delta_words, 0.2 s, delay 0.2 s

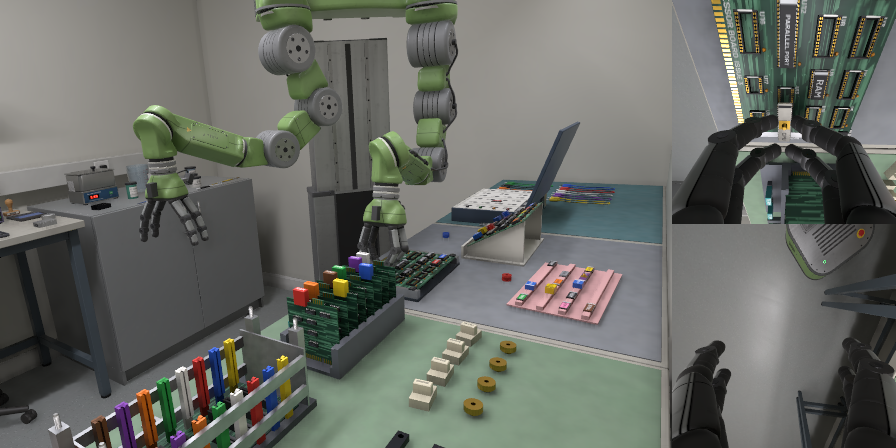R -400 285 1059, 0 100 0, 92 0 -38, 126, tips 18 -74 147, 18 74 147, -18 74 147, -18 -74 147. L 80 366 1001, -12 98 -17, 83 0 -56, 12, tips 18 14 146, 18 -14 146, -18 -10 145, -18 9 144. Base. Camera 425, -2 26 97, 100 6 0

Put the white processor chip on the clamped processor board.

R right 0 tipaway 0m500500500 L right 4 down 1 away 3 close 12t500497499i500505498m500500500r500500500 B500500500
